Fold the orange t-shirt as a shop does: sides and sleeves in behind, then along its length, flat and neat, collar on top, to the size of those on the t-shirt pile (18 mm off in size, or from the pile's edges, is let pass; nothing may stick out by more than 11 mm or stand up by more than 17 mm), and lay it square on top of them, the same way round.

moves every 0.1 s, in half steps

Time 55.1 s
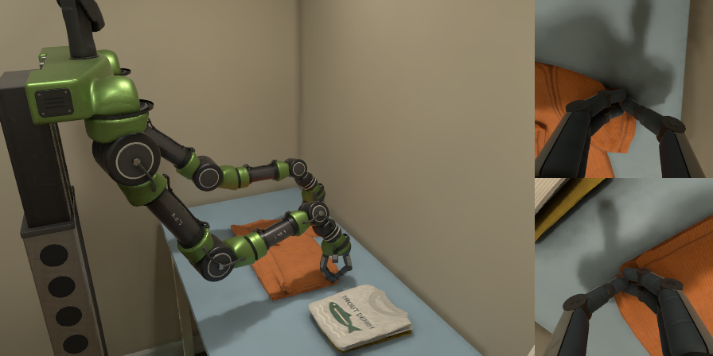C523 R546717560500600500400500508000t500496640i512506644m488506644e456666514 L538717655500600500600499509000t500505641i512494644m488494644e442649619

R495498497 L489490495
R495496497 L487482494
R493492497 L487474494i500515492
R493490497 L486470491500502500500t500482490
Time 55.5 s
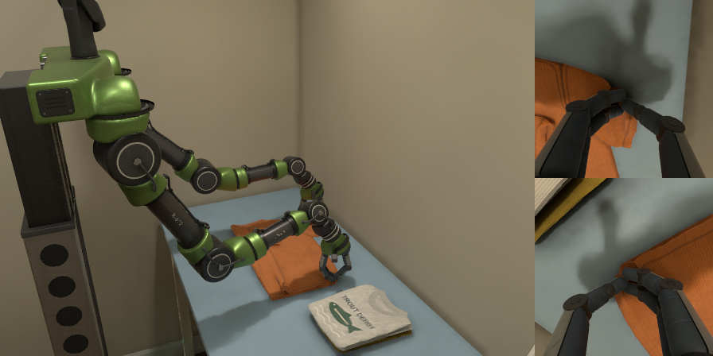C523 R546716560500600500400500508000t500496640i512506644m488506644e456666514 L537714654500600500600500509000t500505641i512494644m488494644e440651619

R493488497 L486470491
R495488497 L486470491
R496490498 L489476495499502502500i500516492
R496492498i500485493 L491482496m500516492
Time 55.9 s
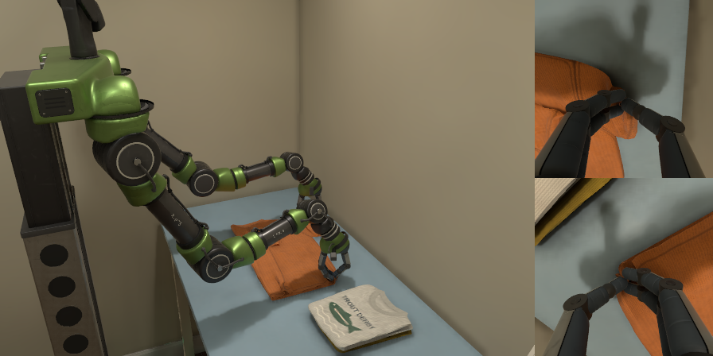C523 R545715560500600500400500508000t500496640i512506644m488506644e455666514 L535710653499600500600501507000t500505641i512494644m488493644e438653618

hold
hold
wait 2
L497496497
L497494497
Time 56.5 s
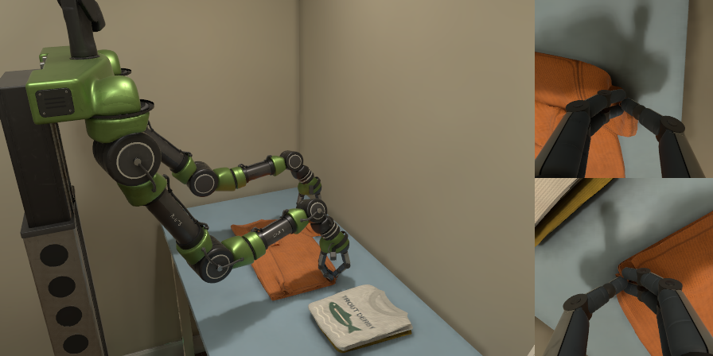C523 R545714559500600500400500508000t500496640i512506644m488506644e455666514 L534709653499600500600501507000t500505641i512494644m488493644e437654618

R498498499 L494490495
L491486496
R496496498501498498500 L485482493
R495494497 L482478492
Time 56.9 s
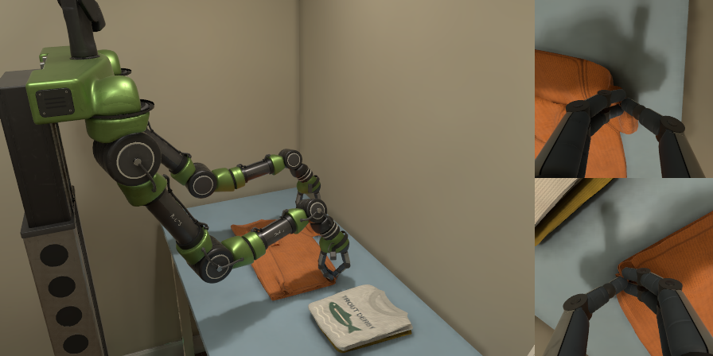C523 R545714559500600500400500508000t500496640i512506644m488506644e455667514 L533707652499600500600501507000t500505641i512494644m488493644e436655617

L478474490501502498500
R495494496500498500500 L476472489
R495494496500496500500 L473468487
R494494495500496500500 L469468486
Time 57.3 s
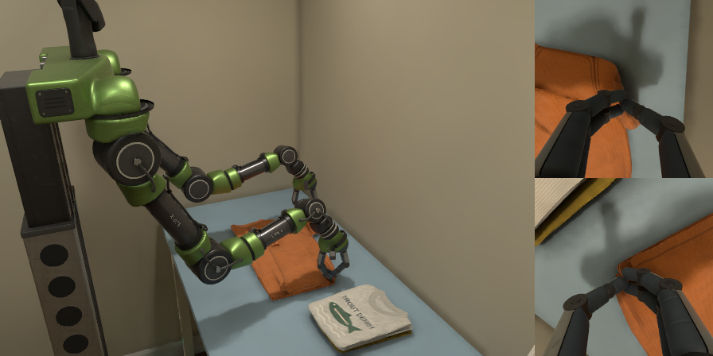C523 R544713559500600500400500506000t500496640i512506644m488506644e454667513 L529702651500600500600500506000t500505641i512494644m488493644e433658616

R493494497500496500500 L466466484
R491494496500496500500 L466468484500502500500
R493494497500494500500 L464470483
R492496494 L464472483
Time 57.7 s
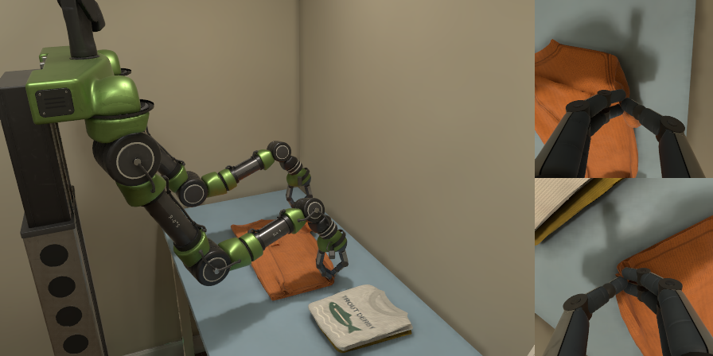C523 R543713559500600500400500504000t500496640i512506644m488506644e453668512 L523697648500600500600500505000t500505641i512494644m488493644e429661614

R494496495500494500500 L462472482
R492496494500494500500 L459470483
R494494495500494500500 L459472483502502501500
R494494495500494500500 L457474482
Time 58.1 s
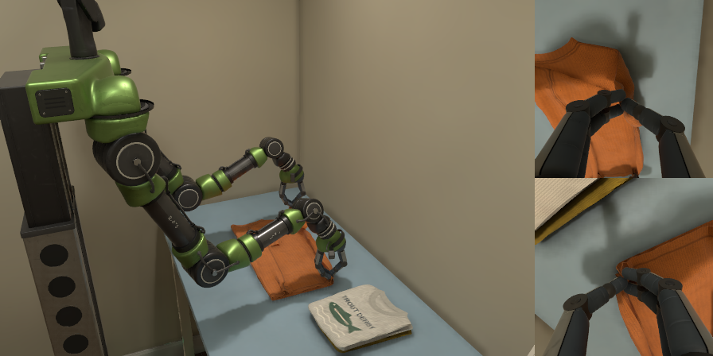C523 R542712558500600500400500500000t500496640i512506644m488506644e452668511 L517692646500600501600500505000t500505641i512494644m488493644e424664612

R494496495500494500500 L458478481
R491496496 L458482481500502500500
R491496496500494500500 L458488481
R492498494500494500500 L456494482
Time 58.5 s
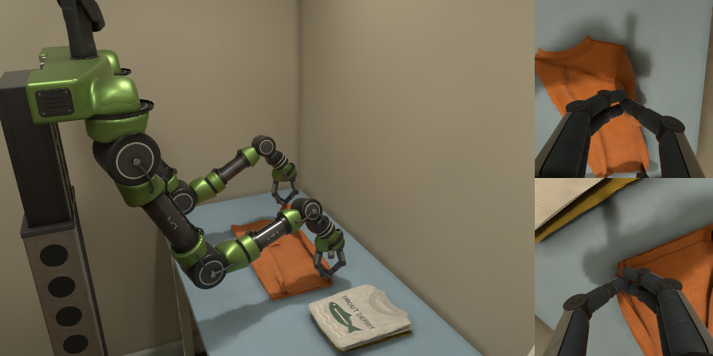C523 R541711557500600500400500497000t500496640i512506644m488506644e451669511 L510690643500600501600500504000t500505641i512494644m488493644e419667610

R492500494500494500500 L456504482
R494500495500494500500 L456514482499502502500
R494500495500494500500 L458522481
R494500495501494498500 L458528481
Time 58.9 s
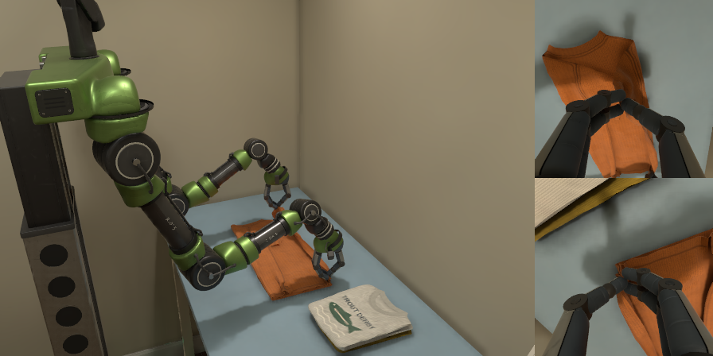C523 R540712557500600500400500493000t500496640i512506644m488506644e450669510 L503692640500600501600500503000t500505641i512494644m488493644e413670607

R494502495501494498500 L458532481
R492502494500494500500 L457534482500502500500
R492502494 L459534483
R491502496500496500500t500516491 L459532483
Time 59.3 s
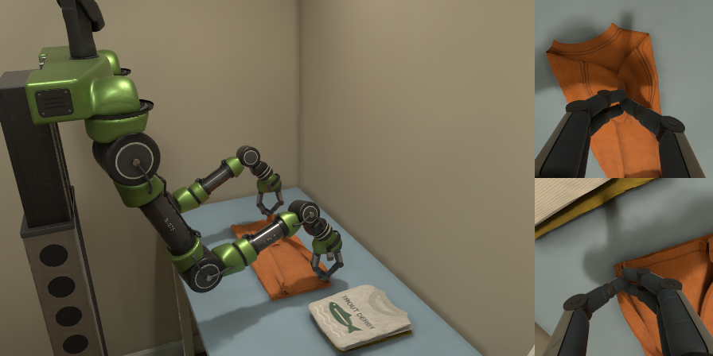C523 R539712556500600500400500490000t500496640i512506644m488506644e449670509 L496698637500600501600500502000t500505641i512494644m488493644e405673604

R493502497500496500500 L461530484
R493502497500496500500 L461530484500502500500
R494500495500496500500 L463530485
R494500495 L464530483
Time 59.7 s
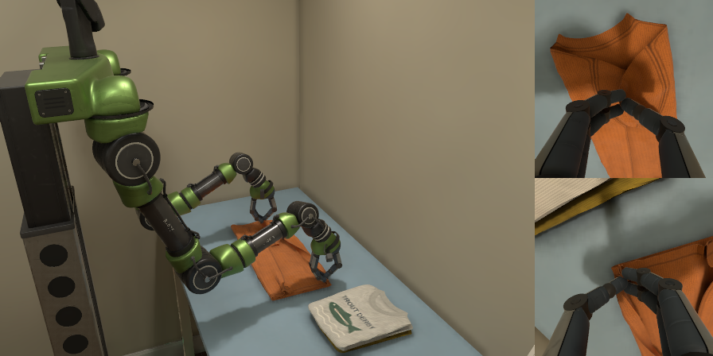C523 R538713555500600500401500488000t500496640i512506644m488506644e448671508 L489704635500600501600500501000t500505641i512494644m488493644e398675601

R495502496 L467528485
R495502497500498500500 L469526486
R495502497 L473522487500502500500
R495502497500498500500 L476518491
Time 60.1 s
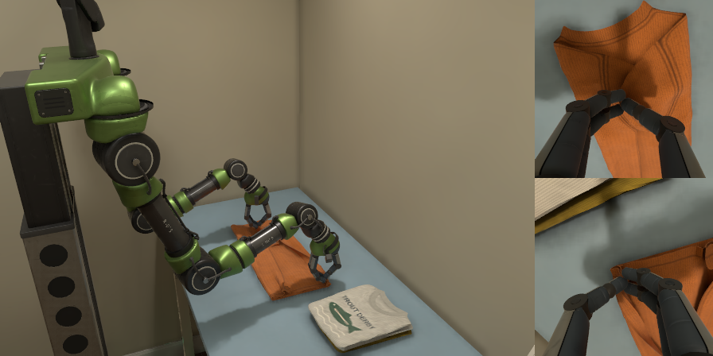C523 R537713555500600500401500487000t500496640i512506644m488506644e447671508 L485708633500600501600500501000t500505641i512494644m488493644e392676598

L481516493
L485512495
L489508495
L493506497
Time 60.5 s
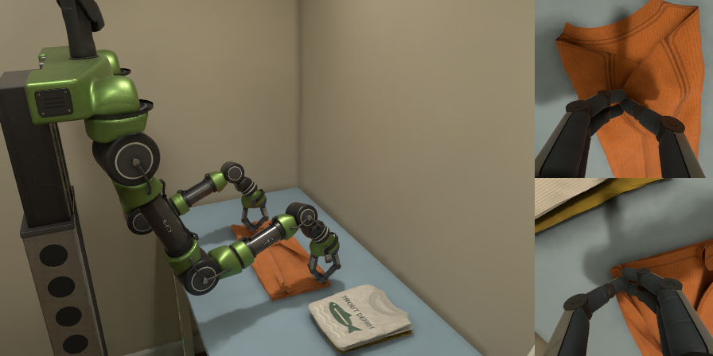C523 R537713555500600500401500487000t500496640i512506644m488506644e447671507 L482710632500600501600500500000t500505641i512494644m488493644e389676597

hold
hold
hold
L499498497
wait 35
R499500497499498502500 L496500498499500502500
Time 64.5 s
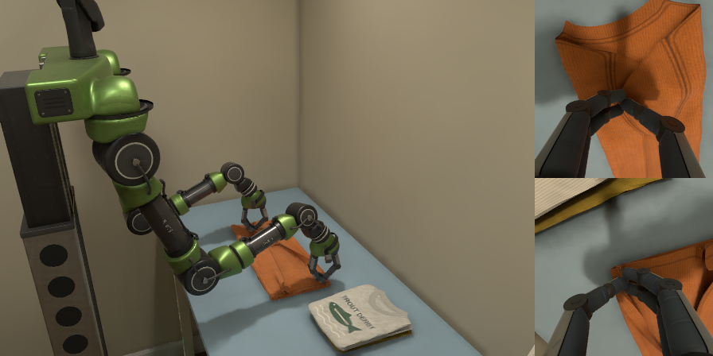C523 R537713555500600500401500487000t500496640i512506644m488506644e447671507 L482711632500600501600500500000t500505641i512494644m488493644e388677597

R496500498498498504500 L496500498498500504500
R496502498496500509500 L495502497496500509500
R498502499496500514500 L495504497494500513500
R498502499494500517500 L494506499492500516500
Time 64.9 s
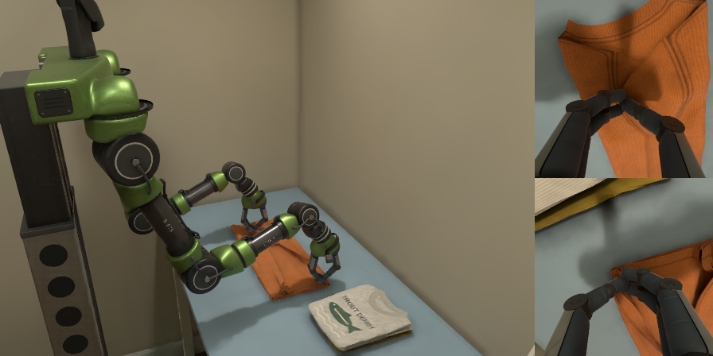C523 R536714555496600498401496486000t500496640i512506644m488506644e449670508 L481711631496600499600504500000t500505641i512494644m488493644e390676598

R498500499494500517500 L492506498492500516500
R498500499494500517500 L493506497494500517500
R498500499494498517500 L493506497494500517500
R496500498493498515500 L495502497495500515500
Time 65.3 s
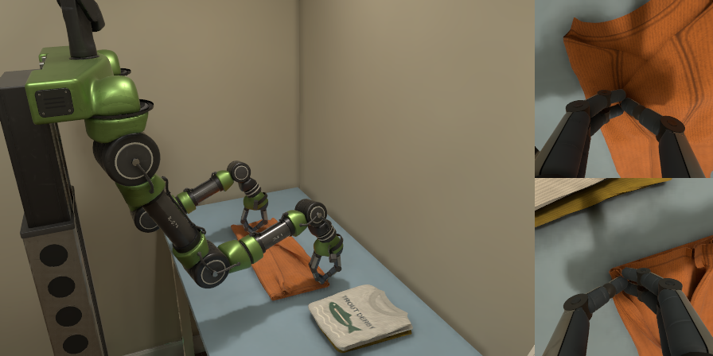C523 R536714555486599495402485486000t500496640i512506644m488506644e454668511 L480712631486599495599514500000t500505641i512494644m488493644e394676599

R496500498495500511500 L495502497495500511500m500516493
R495500497t500510495i500490495m500490495 L493500497t500488494i500510495m500511495
R492498498t500497502i500502500m500501500 L490500498t500502501i500499500m500499500
R490498498t500488504i500509502m500509502 L490498498t500511504i500491502m500491502
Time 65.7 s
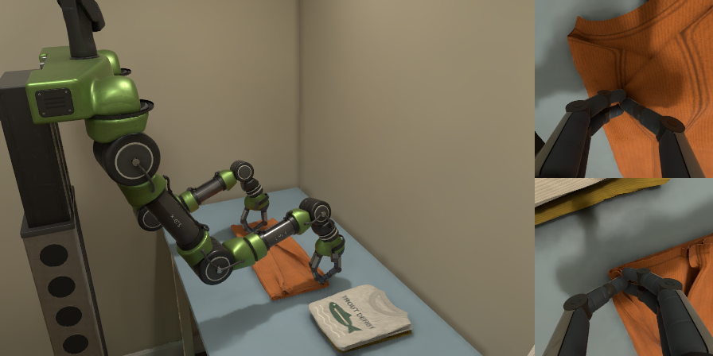C523 R536714555481598493403480486000t500496641i512506644m488506644e456667512 L479713631481598493598519500000t500505641i512494645m488493644e396675600

R488498497t500486505i500510503m500511503 L490498498t500513504i500490502m500490502
R488496497t500484504i500511502m500512502 L490500498t500514504i500489502m500489502
R488498497t500487503i500506501m500507501 L488500497t500507501i500494501m500494501
R488498497t500487502i500505500m500505500 L488500497t500505500i500495500m500495500
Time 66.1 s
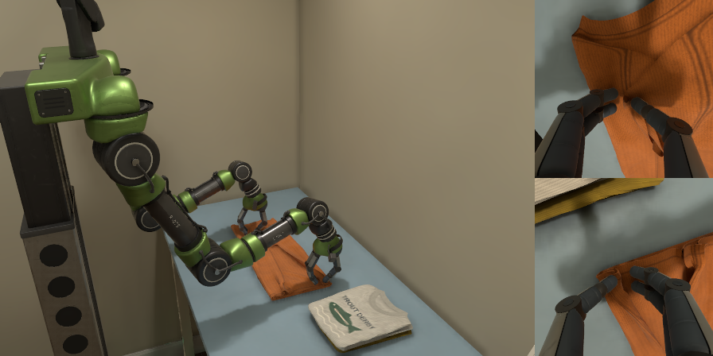C523 R534714554481598493403480486017t500482645i512517647m488517647e454667511 L478713631481598493598519500018t500518646i512484647m488483646e395676600

R491500496m500502500 L490498498t500502500
R493500497 L492500498m500498500
R493502497 L495500497
R493502497t500497500 L495500497
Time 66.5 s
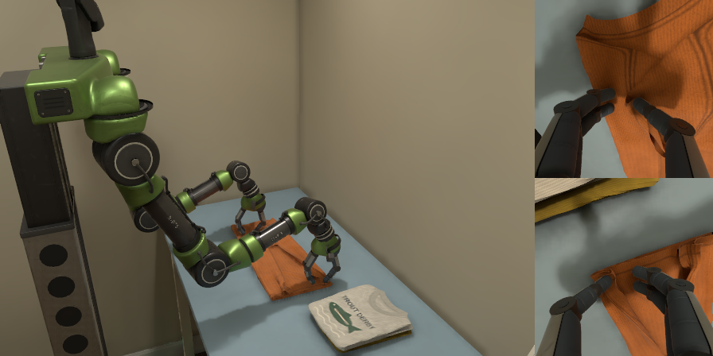C523 R533714554481598493403480486028t500475646i512520646m488520647e453668511 L476713631481598493598519500024t500521646i512480646m488480646e393676599

R490502493t500498500 L493498497
R487502494t500499500 L490498498
R484502492t500501500 L488498497
R480502491t500502500 L486500496
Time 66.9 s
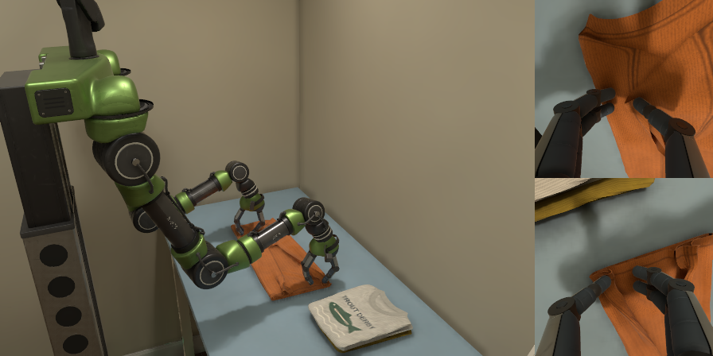C523 R531714554481598493403480486029t500474646i512520646m488520647e452669510 L475713630481598493598519500024t500521646i512480646m488480646e392676599

R478502490t500503500 L485500495
R476502489t500504500 L483500494
R476502491 L481498493
R478502490t500503500 L483498494
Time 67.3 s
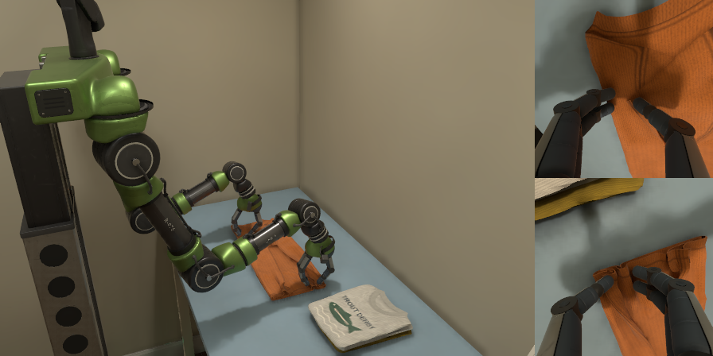C523 R528714552481598493403480486025t500478646i512520646m488520647e449670509 L473713630481598493598519500024t500521646i512480646m488480646e390676598

R478502490 L483498494
R480502491 L483500494
R479502493 L484500492
R481500493 L484500492t500499499
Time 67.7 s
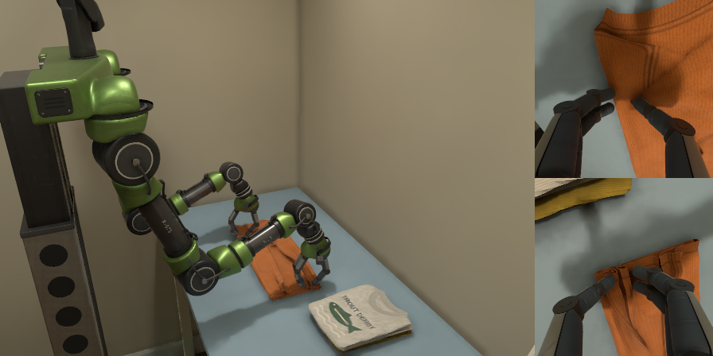C523 R524714551481598493403480486023t500479645i512520646m488520647e446671507 L470713629481598493598519500024t500521646i512480646m488480646e388677597

R481500493 L484498492
R482498492 L483498494
R482498492 L483496494
R484496492 L484494492
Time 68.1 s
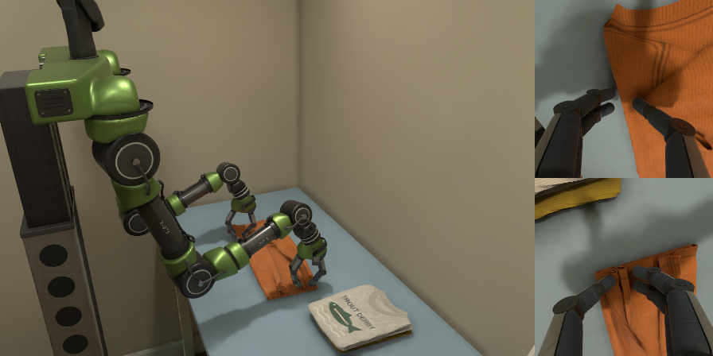C523 R521714550481598493403480486023t500479645i512520646m488520647e444672506 L467713628481598493598519500023t500520645i512480646m488480646e385677596

R485492493 L485490493t500501500
R489490495 L487490494t500501501
R493488497 L491488496
R496484498 L495486497500502500500
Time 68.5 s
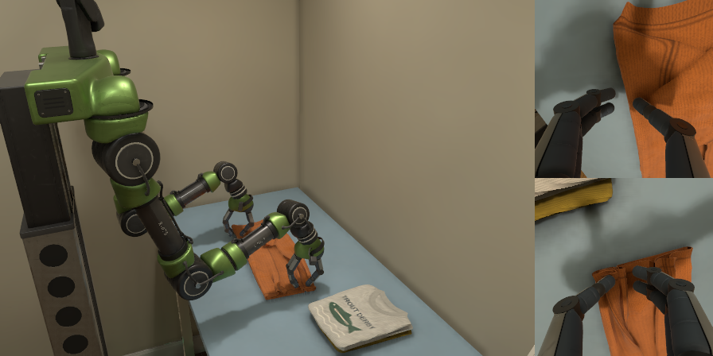C523 R520713549481598493403480486024t500479646i512520646m488520647e442673505 L465711627481598493598519500024t500521645i512480646m488480646e384677595

R496480498501502498500 L496480498501502498500
R497474497502504496500 L496476498502502496500
R497470497500506496500 L496472498502502496500
R498466495501508494500 L496470498501504494500
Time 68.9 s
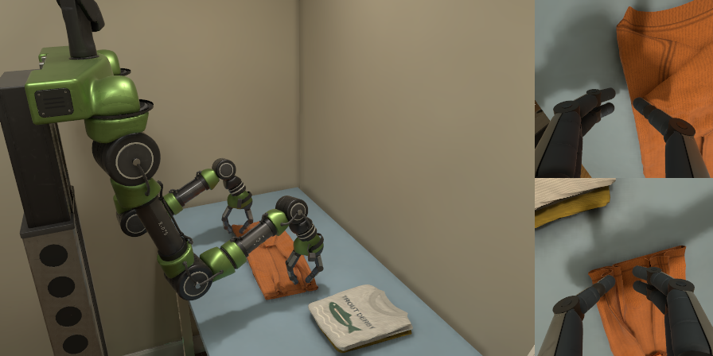C523 R519709549482598494402482488024t500479646i512520646m488520647e442673505 L465708627482598494598518499024t500521646i512480646m488480646e383677595

R497464497501508494500 L496466498501504494500
R498462495502510492500 L496462498502506492500
R498460495502510492500 L496460498502506492500
R498460495501510494500 L498462499
